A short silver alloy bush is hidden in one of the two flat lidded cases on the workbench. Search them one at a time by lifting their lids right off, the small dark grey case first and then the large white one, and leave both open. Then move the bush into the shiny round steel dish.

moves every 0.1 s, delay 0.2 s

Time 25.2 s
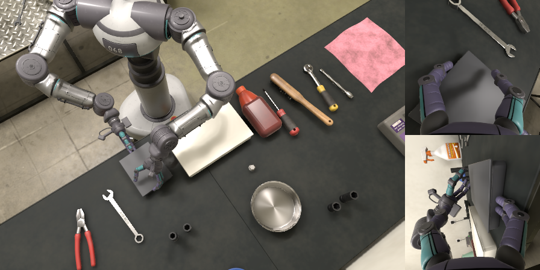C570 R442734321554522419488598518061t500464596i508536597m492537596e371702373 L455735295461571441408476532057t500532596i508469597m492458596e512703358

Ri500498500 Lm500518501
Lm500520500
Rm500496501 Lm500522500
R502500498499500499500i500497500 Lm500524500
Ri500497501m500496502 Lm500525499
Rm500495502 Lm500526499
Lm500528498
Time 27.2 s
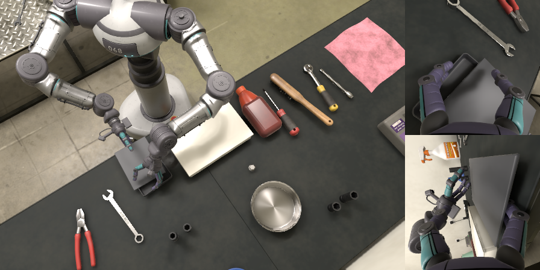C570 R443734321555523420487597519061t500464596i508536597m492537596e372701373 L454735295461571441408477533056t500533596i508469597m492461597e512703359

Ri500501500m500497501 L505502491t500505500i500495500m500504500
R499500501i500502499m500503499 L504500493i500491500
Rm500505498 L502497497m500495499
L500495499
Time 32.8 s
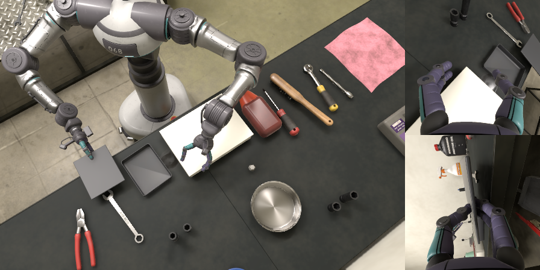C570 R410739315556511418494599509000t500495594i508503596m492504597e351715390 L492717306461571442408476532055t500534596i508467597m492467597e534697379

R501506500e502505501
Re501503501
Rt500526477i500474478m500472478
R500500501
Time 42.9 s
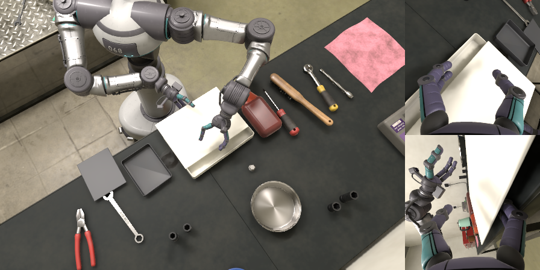C570 R489733356580518442486598510055t500467596i508533597m492534597e400717373 L506723323460571442409476533055t500534596i508467597m492467597e543696400

Rt500502500i500495500m500496500 L524479482
R500501500t500503500i500495500m500496500 L520483485
Rt500503500i500495500m500495500 L517487487
Rt500503500i500495500m500495500 L514489489
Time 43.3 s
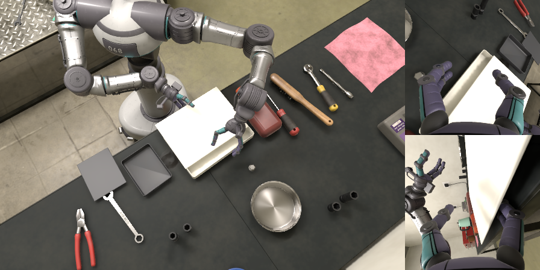C570 R489733357580518442486598510049t500468596i508527597m492530597e400717373 L516713315460571442409476533055t500534596i508467597m492467597e541696395

Rt500503500i500495500m500495500 L508493494
R499500501t500504500i500495500m500495500
Rt500505500i500495500m500495500
R500501500t500505500i500495500m500495500 L500500500
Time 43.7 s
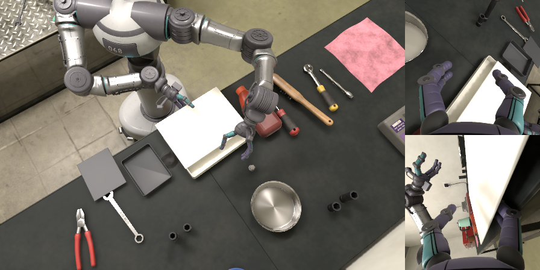C570 R489733357580518442486598510040t500472596i508522597m492524597e400717373 L520709312460571442409476533055t500534596i508467597m492467597e540695390

Rt500505500i500500499m500495500
Rt500505500i500501500m500494500
Rt500505500m500494500
Rt500505500m500499500
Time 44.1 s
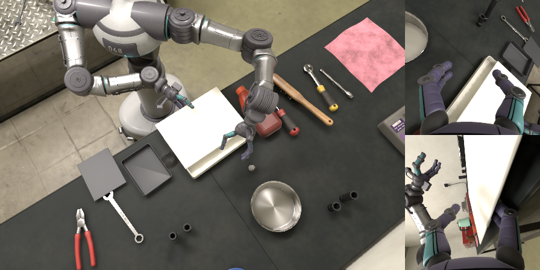C570 R489733357580518442486598510031t500478596i508519597m492519597e400718373 L521709312460571442409476533055t500534596i508467597m492467597e540695390

R500500500t500506500
R500501500t500506500
Rt500506500m500500499
Rt500506500
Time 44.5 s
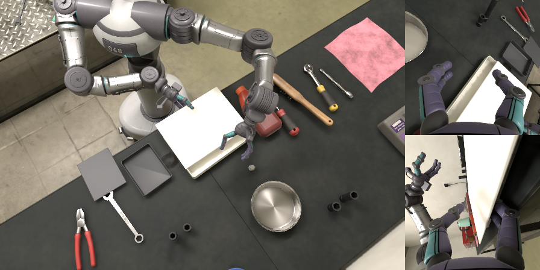C570 R489734357580518442486598510024t500484596i508521597m492518597e400718373 L520710312460571442409476533055t500534596i508467597m492467597e540695390

Rt500506500
Rt500506500
Rt500506500
Rt500506500
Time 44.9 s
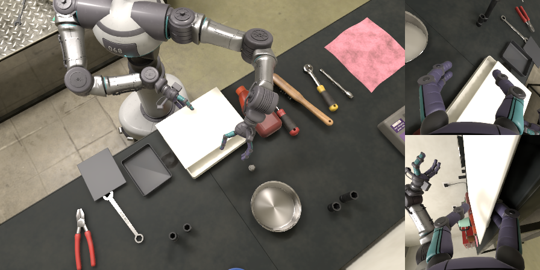C570 R489734357580518442486598510018t500491596i508521597m492518597e400718373 L520710312460571442409476533055t500534596i508467597m492467597e540695390

Rt500504498i500496499m500496499
Rt500514491i500485496m500486496
Rt500523480i500476490m500476490
Rt500525474i500473486m500473485
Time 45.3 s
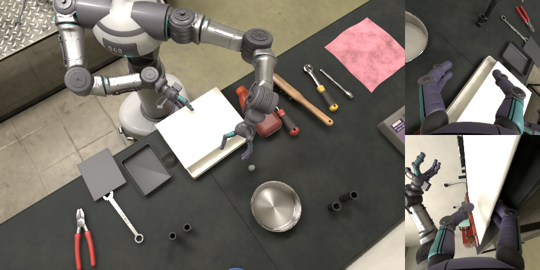C570 R489734357580518442486598510010t500497595i508519597m492517596e400718373 L520710312460571442409476533055t500534596i508467597m492467597e540695390

R500500501t500521479i500477488m500476487
Rt500521480m500476487
Ri500477488
hold
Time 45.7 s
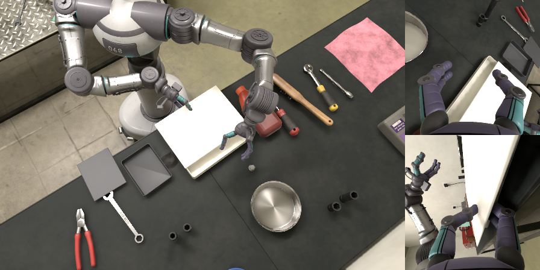C570 R489734357580518442486598510000t500504591i508512595m492512595e400718373 L520710312460571442409476533055t500534596i508467597m492467597e540695390

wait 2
R499493500i500476487m500475486
R499486500
R499480499
R496477498
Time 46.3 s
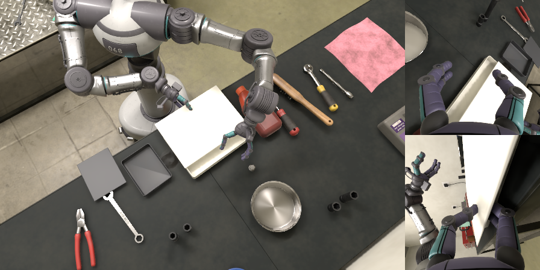C570 R489733357580518442486598510000t500504591i508512595m492512595e400717373 L520710312460571442409476533055t500534596i508467597m492467597e540695390

R484479492500501500500
R472483485499502499500
R462490479499502499500
R456498476499502499500
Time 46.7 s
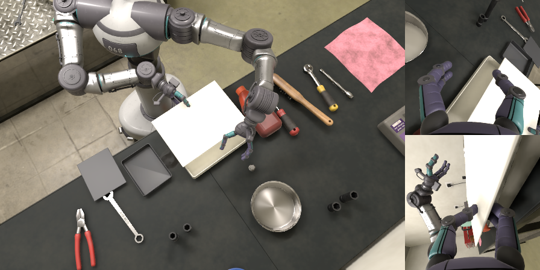C570 R486724355579518442486598511000t500504591i508512595m492512595e397711371 L521710312460571442409476533055t500534596i508467597m492467597e540695390

R453502474499502499500t500520481
R453503474499502499500
R453502475499502499500
R453502475499502499500
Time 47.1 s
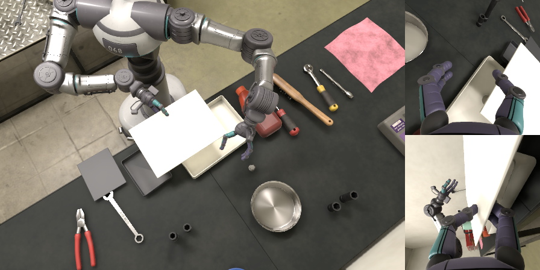C570 R468723345578516439487599510000t500504591i508512595m492511595e380709372 L520710312460571442409476533055t500534596i508467597m492467597e540695390

R454502475499502500500
R454502475499503500500
R454502475499503499500
R453503475
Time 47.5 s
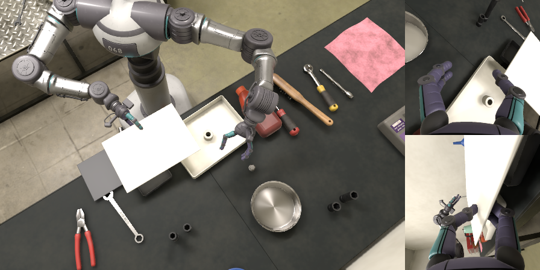C570 R448724334576515437488599509000t500504592i508512595m492511595e363709378 L520710312460571442409476533055t500534596i508467597m492467597e540695390

R453502474499502499500
R454502474499503499500
R454502475
R454502475499502499500
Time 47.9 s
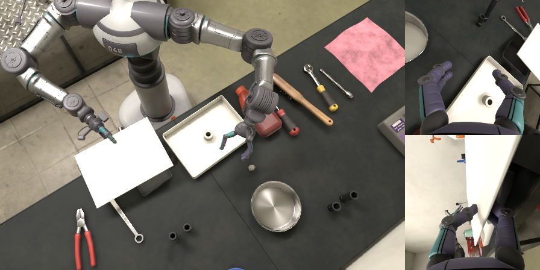C570 R428725323574513434490599509000t500504592i508512595m492511595e353710385 L520709312460571442409476533055t500534596i508467597m492467597e540695390

R454502475499502499500
R454503475499502499500
R454505475499503499500
R457510477
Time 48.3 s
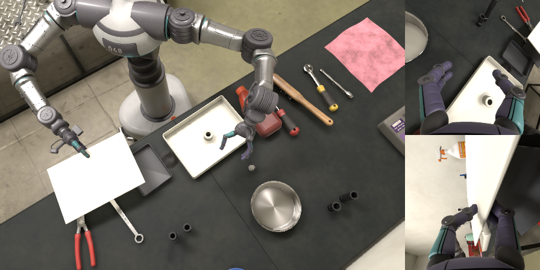C570 R408726312572512432491599508000t500504592i508512595m492511595e350713389 L520709312460571442409476533055t500534596i508467597m492467597e540695390

R470520484
R484530492500501500500t500520482i500476486m500476485
R494530497
R498523499
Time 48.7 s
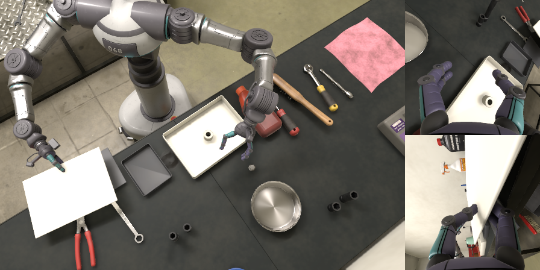C570 R391731303570511430492599507000t500504592i508512595m492511595e354716387 L520709312460571442409476533055t500534596i508467597m492467597e540695390

R500516500
R501512500
R500507500
R500502501
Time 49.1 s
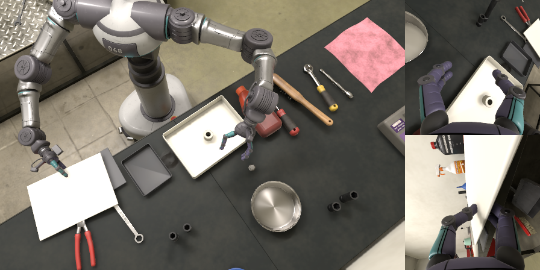C570 R390741302570511429492599508000t500503592i508512595m492511595e359721386 L520710312460571442409476533055t500534596i508467597m492467597e540695390

hold
hold
R500501500
Rt500516487i500482491m500481490 L499501501t500498500i500501500m500502500
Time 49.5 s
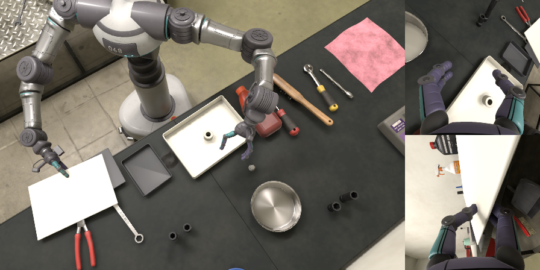C570 R390743302570511429492599507000t500503592i508511595m492511595e360722385 L520710312460571442409476533055t500534596i508467597m492467597e540695390

Rt500506496i500494497m500493497 L495505507498501498500t500496500i500502500m500503500
Rt500499500i500501500m500501500 L490509515497503496500t500489500i500507500m500508500
R500501500 L486513521496504495500t500499500i500501500m500502500
Ri500501500m500501500 L484516524495505495500t500502500m500499500
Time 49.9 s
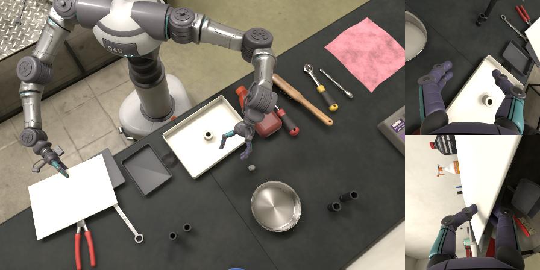C570 R390743302570511429492599507000t500502592i508511595m492511595e360722385 L520710313461571441409477534053t500532596i508468597m492468597e540695391

R500502500t500500499i500501500m500501500 L481518528494506494500t500505500
Rt500499499i500503500m500503500 L479520530494506494500
Rt500490501i500507501m500507501 L481518528494506494500
Rt500480502i500511501m500511501 L484515523495505495500
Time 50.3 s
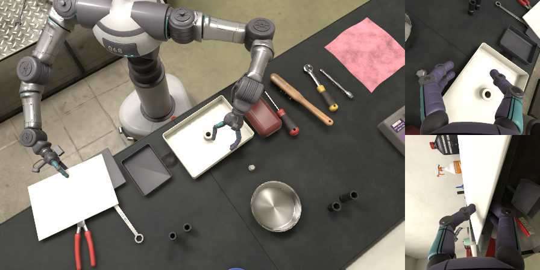C570 R390743302570511429492599507002t500500593i508513595m492513596e360722385 L513717323462569439410488541050t500531596i508469597m492470597e543696402

Rt500473502i500514501m500513501 L487513519496504496500
R500500500i500514501m500514501 L489510516497503497500
R500501500t500487501i500513500m500513500 L493505510498502498500
R500501501i500508500m500508500
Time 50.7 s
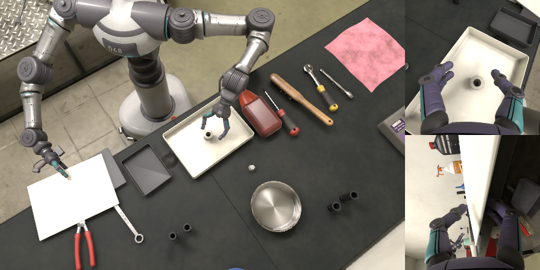C570 R390744302570511429492599507029t500482595i508523596m492522597e360722385 L506724333463568436413498549051t500532596i508469597m492469597e544697412

R497500505i500503500m500503500
R493500510i500499500m500499500
R490499516i500498500m500498500 L500500500
R487499521i500497500m500497500
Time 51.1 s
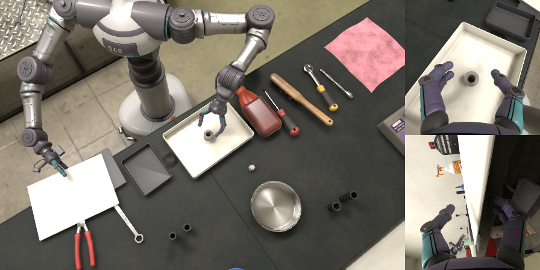C570 R389744303570511429492599508053t500469596i508534597m492534597e359722386 L504725336463567436413500550051t500532596i508469597m492469597e543697414

R481498528i500497500e476502529
R478495533
R481487530
R486479522
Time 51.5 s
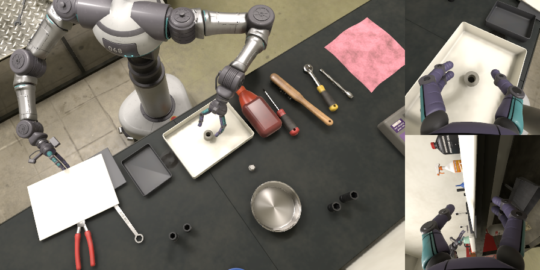C570 R384744311570511429492599508051t500469596i508531597m492531597e350723395 L504725336463567436413500550051t500532596i508469597m492469597e543697413

R491476514
R494479510
R496488505
R498495502
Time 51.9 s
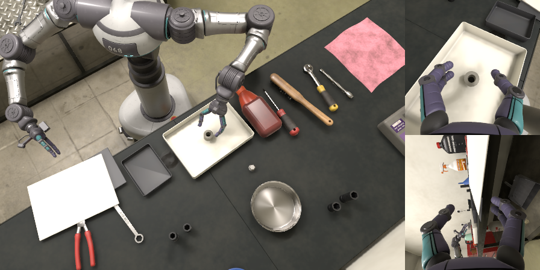C570 R377736321570511429492599508050t500469596i508530597m492531597e342718405 L504725336463567436413500550051t500532596i508469597m492469597e543697413

R500499500
hold
L500501500
L500511501
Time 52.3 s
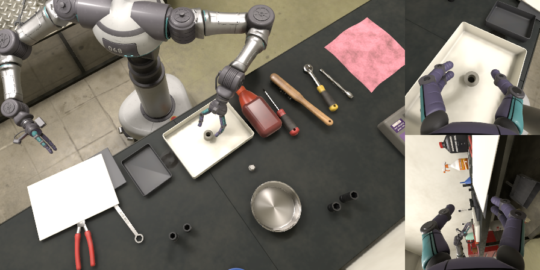C570 R376733323570511429492599508050t500469596i508530597m492531597e340716407 L504725336463567436413500550051t500532596i508469597m492469597e543697413

L499521502
L499525502
L499524501
L500520501
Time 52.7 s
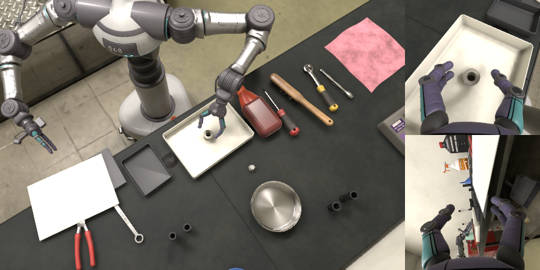C570 R376733323570511429492599508050t500469596i508530597m492531597e340716407 L504731336463567436413500550051t500532596i508469597m492469597e543697414

L500514500
L500507500
hold
hold
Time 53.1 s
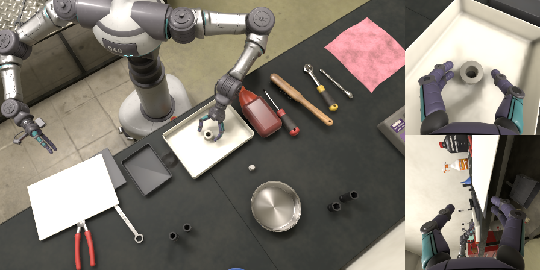C570 R376733323570511429492599508050t500469596i508530597m492531597e340716407 L503739336463567436413500550051t500532596i508469597m492469597e544697412

L500500500
Lt500498500i500501500m500502500
Lt500494500i500504500m500505500
Lt500495500
Li500505500m500505500
Lt500497500i500505500m500505500
Lt500495500i500505500m500505500
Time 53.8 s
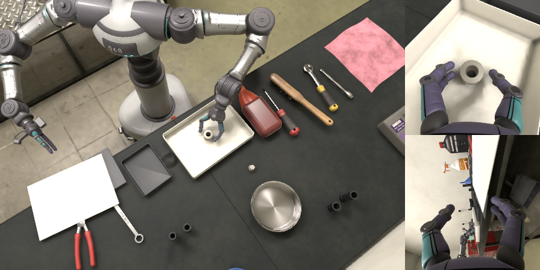C570 R376733323570511429492599508050t500469596i508530597m492531597e340716407 L504739336463567436413500550044t500528596i508471597m492473597e544697412

Li500505500m500505500
Lt500495500i500505500m500505500
Lt500495500i500505500m500505500
Lt500495500i500505500m500505500
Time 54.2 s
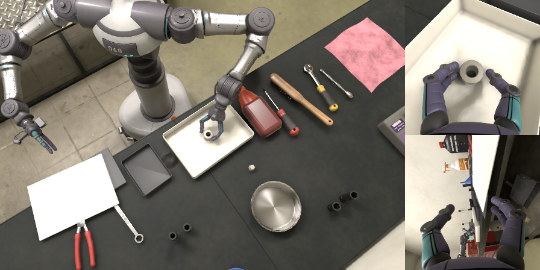C570 R376733323570511429492599508050t500469596i508530597m492531597e340716407 L504739336463567436413500550035t500523596i508477597m492478597e544697412

Lt500499500i500506500m500500501
Li500506500m500499500
Lt500498499i500501499m500502499
Lt500488497i500506498m500508498
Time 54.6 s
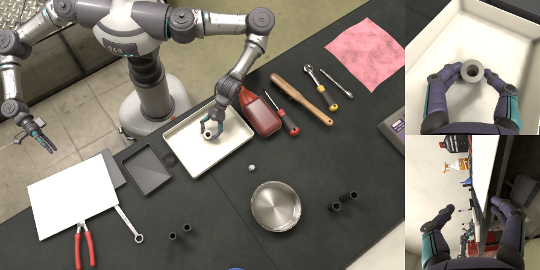C570 R376733323570511429492599508050t500469596i508530597m492531597e340716407 L504739336463567436413500550028t500520597i508482597m492480597e544697412

Lt500480493i500512496m500514496
Lt500479491i500515494m500515495
Li500517494m500516495
Lt500482492
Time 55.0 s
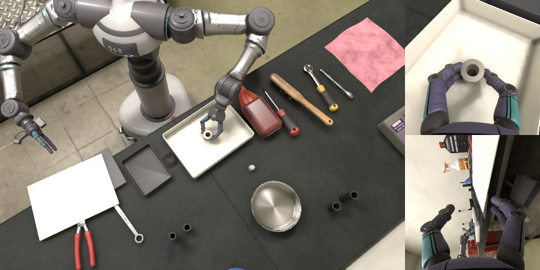C570 R376733323570511429492599508050t500469596i508530597m492531597e340716407 L504739336463567436413500550024t500518596i508483597m492482597e544697412

hold
hold
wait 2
L500492500
L500484500
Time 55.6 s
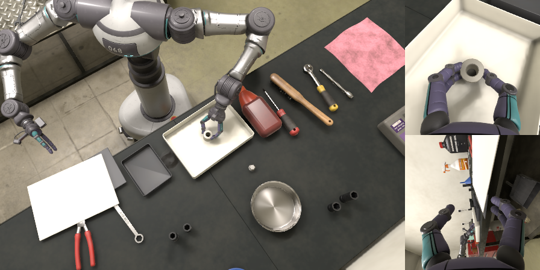C570 R376733323570511429492599508050t500469596i508530597m492531597e340716407 L504739336463567436413500550023t500517595i508483597m492483596e544697412

L501477500
L502473498500499500500
L509472490499494500500
L517474481498488500500
